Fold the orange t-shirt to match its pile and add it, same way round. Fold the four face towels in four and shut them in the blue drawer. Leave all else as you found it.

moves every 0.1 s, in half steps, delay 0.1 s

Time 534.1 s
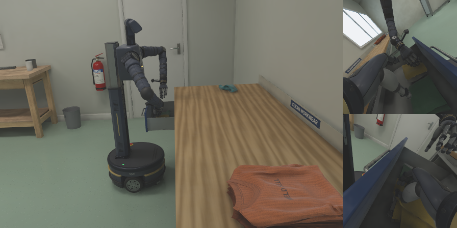C520 R455715819477595522500478598014t516538621i521565624m504569624r487567621l473569609e454635719 L471684859500593463500537593096t515512623i521399626m504394625r487393622l473398603e471594955

R503490495t499493503i500500502m500497501r500496500l500496500
R500492494i500499501m500497501
R503496495t499496503i500498501m500496501r500495500l500496500
R501498496t500500501i500496500m500495500r500497500l500497500
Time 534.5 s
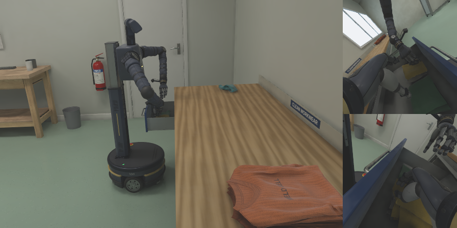C520 R456714817477595522500478598016t515533624i521563625m504565625r487563621l473565609e455633718 L471684859500593463500537593096t515512623i521399626m504394625r487393622l473398603e471594955

R500498494t500504500i500495500m500495500r500495500l500495500
R498500494m500494500r500497500
R499502496t500505499m500499500r500495500l500495500
Rt500501500m500498500r500499500l500499500
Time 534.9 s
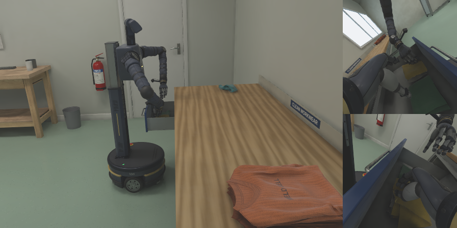C520 R456713816477595522500478597008t515536624i521558625m504559626r487558621l473560609e454632717 L471684859500593463500537593096t515512623i521399626m504394625r487393622l473398603e471594955

Rt500504499i500497499m500499499r500495500l500495500
Rt500501501i500497500m500496500r500497500
R499500498t500503500i500496500m500495500r500495500l500495500
Rt500503500r500495500l500495500
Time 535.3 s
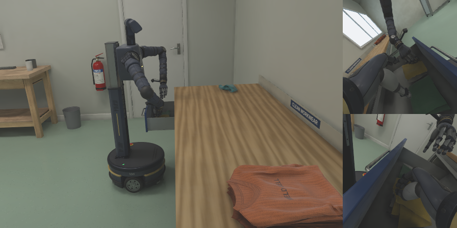C520 R456714816477595522500478598002t515539624i521556625m504557625r487554622l472555609e454632717 L471684859500593463500537593096t515512623i521399626m504394625r487393622l473398603e471594955

Rt500505500i500496500m500495500r500495500l500495500
Ri500496500m500495500r500495500l500496500
Rt500504500i500495500m500495500
Rt500505500i500494499m500495500
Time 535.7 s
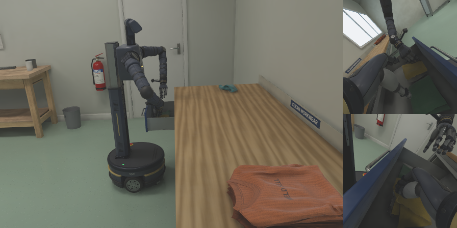C520 R456714816477595522500478598000t515541625i521553626m504551626r487548622l472550609e454632717 L471684859500593463500537593096t515512623i521399626m504394625r487393622l473398603e471594955

Ri500497499m500499499
Rt501509497i500494498m500497498
Rt501517494i499490496m500494497
Rt502520493i499489496
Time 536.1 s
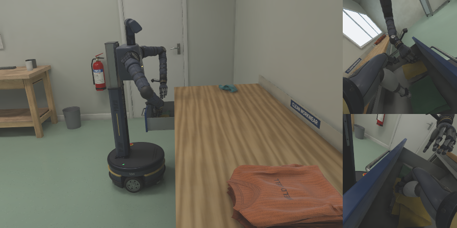C520 R456714816477595522500478598000t515541626i521550626m504549625r487547622l472549609e454632717 L471684859500593463500537593096t515512623i521399626m504394625r487393622l473398603e471594955

hold
hold
Rt503519493
hold
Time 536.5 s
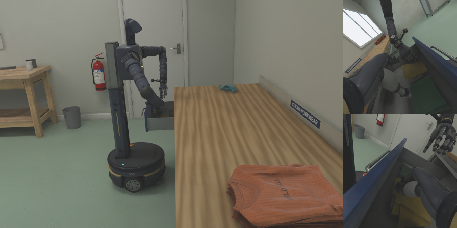C520 R456714816477595522500478598000t514543625i521550625m504547626r487547622l472549609e454632717 L471684859500593463500537593096t515512623i521399626m504394625r487393622l473398603e471594955

hold
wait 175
R499500498498502499500t502516495i499491497m501496498r500501500
R501500498497504497500t502504498i499500499m500505500r500507500l500505500
R501498498495504497500t501501499i499500500m500503500r500504500l500504500
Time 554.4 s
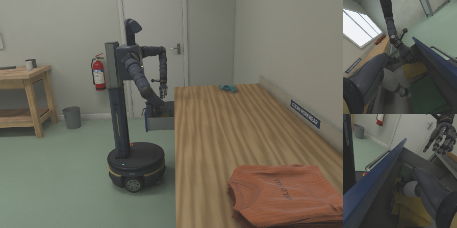C520 R456714816477595521501478598000t514543625i522550625m504548626r487547622l472549609e454632717 L471684859500593463500537593096t515512623i521399626m504394625r487393622l473398603e471594955

R501498498495506497500t501492499i500509500m500510500r501507499l499514501
R501500498494506495500t501498499i500504500m500503500r500503500l500504500
R499500498493506496500t501491499i500510499m500510499r500511500l500509500
R499500498493506496500t500498500i500503500m500502500r500504501l501500499
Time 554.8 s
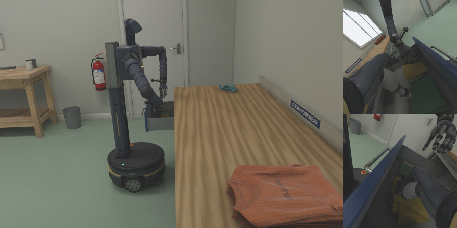C520 R456714815481596518504482598001t515538625i521555626m504555626r488554621l472560610e454631716 L471684859500593463500537593096t515512623i521399626m504394625r487393622l473398603e471594955

R501500498494506495500t500490500i500510500m500510500r500509500l501507499
R501500498494506495500t500496500i500504500m500504500r500503500l500503500e491502497
R501500496495506497500t500489500i500511500m500511500r500510500l500509500
R501498498495504497500r500508500l500509500
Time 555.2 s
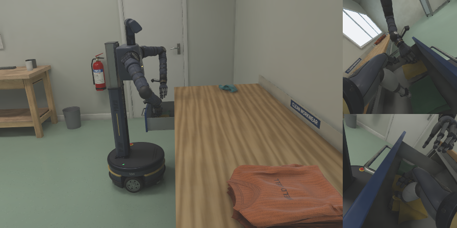C520 R456714815485598514508487599017t515531624i521563625m504563625r488562621l473564609e452632715 L471684859500593463500537593096t515512623i521399626m504394625r487393622l473398603e471594955

R501498498495502497500i500506500r500507500
R499500498498502499500
hold
hold
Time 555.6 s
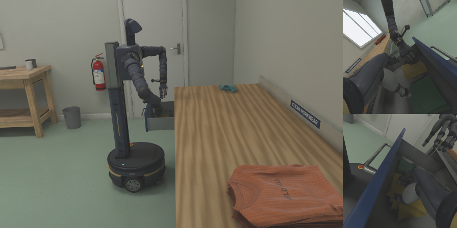C520 R457713814486598512510489599032t515524624i521570625m504570625r487571622l473573609e450633715 L471684859500593463500537593096t515512623i521399626m504394625r487393622l473398603e471594955

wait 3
R498500501500498500500t500496500i500504500m500503500r500504500l500504500
R498500499502494501500m500504500
R494500495507490502500
R494502493511488503500
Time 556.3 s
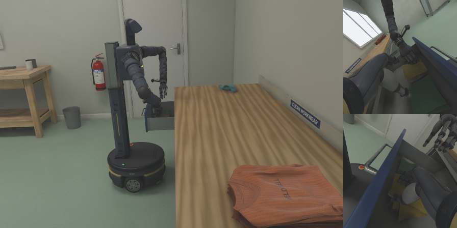C520 R456713814486598512509489599037t515521624i521573625m504573625r487574622l473576609e451632715 L471684859500593463500537593096t515512623i521399626m504394625r487393622l473398603e471594955

R494504493512486505500
R496506493512484505500
R496506493512484505500
R494506495514482504500
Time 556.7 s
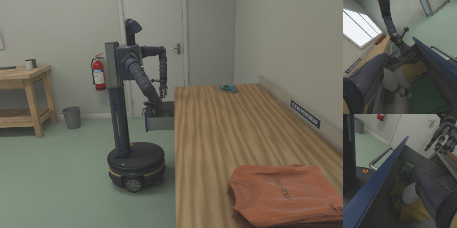C520 R455714813481596519499481598040t515520624i521574625m504574625r487575622l473577609e457628716 L471684859500593463500537593096t515512623i521399626m504394625r487393622l473398603e471594955

R495506497514482504500
R496508499514484504500
R498512501511488503500
R498514501507492502500
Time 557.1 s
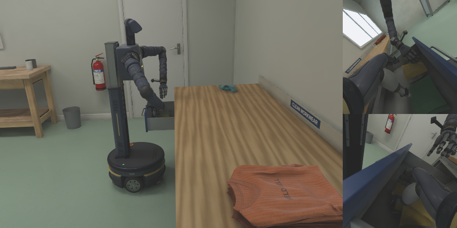C520 R454716812475593526487471595040t515520624i521574625m504574625r487575622l473577609e453632716 L471684859500593463500537593096t515512623i521399626m504394625r487393622l473398603e471594955

R498516501
R498518501
R499516502
R499510502
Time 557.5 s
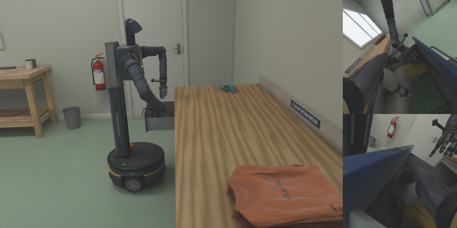C520 R453719812473592528484467593040t515520624i521574625m504574625r487575622l473577609e451636718 L471684859500593463500537593096t515512623i521399626m504394625r487393622l473398603e471594955

R501506504
R500502508t500501500i500499500m500499500r500499500l500499500
R501500510
R501500510r500497500l500497500
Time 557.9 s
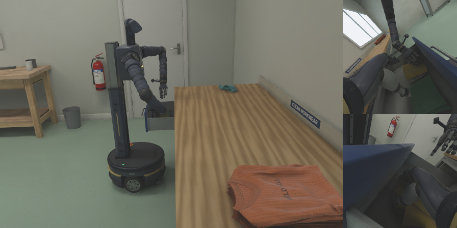C520 R453721813473592528484467593039t515520624i521574625m504574625r487574622l473577609e452637720 L471684859500593463500537593096t515512623i521399626m504394625r487393622l473398603e471594955

R501500510t501507499i500497499m500498499r500495500l500494500
R501498510t501512498i500495499m500497499r500495500e512498507
R502498506t501515497i500493499m501496499
R503496503t501511497i500494499r500498500l500498500
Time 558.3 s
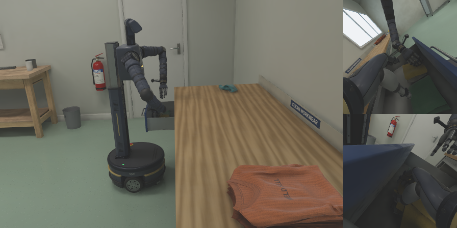C520 R453720816474592528484468593031t515526624i521571625m504572625r488569621l473571609e453637721 L471684859500593463500537593096t515512623i521399626m504394625r487393622l473398603e471594955

R502496501t500508498i500495499m500496499r500497500l500497500
R502494499i500496500m500496500r500497500l500497500
Rt500503500r500497500l500497500
R501496498t500503500i500497500m500497500r500497500l500497500
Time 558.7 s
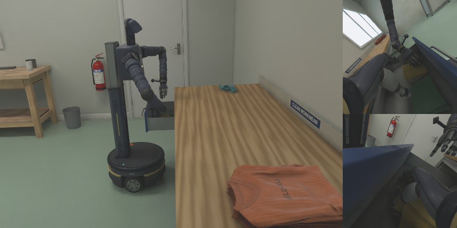C520 R454720816474592528484468593013t516538621i521564624m504568624r488566621l473568609e454637721 L471684859500593463500537593096t515512623i521399626m504394625r487393622l473398603e471594955

R501496498t500503500i500497500m500497500r500497500l500497500
R501496498t500503500i500497500m500497500r500496500l500497500
R499498496t500503500i500497500m500497500l500497500
R499498496t500503499i500497499r500497500l500497500
